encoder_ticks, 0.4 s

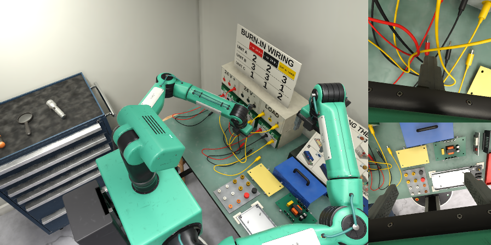R joints 97 21 -69 78 -89 115 -121, 644 -95 1216, 0 0 -100, 0 -100 0, 110. L joints 80 44 -93 103 65 -78 72, 631 222 913, 27 6 -96, 18 -98 -1, 0. Torso joints 659. Base. Camera 1 -417 2004, 29 60 -75, 86 -50 -7
3151,2282,1268,2933,1041,3352,669,110,2963,2551,992,3219,2789,1165,2873,0,659,0,0,2048

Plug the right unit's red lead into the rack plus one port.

3150,2283,1267,2935,1040,3351,669,110,2879,2534,948,3216,2597,1230,3023,0,660,0,0,2048
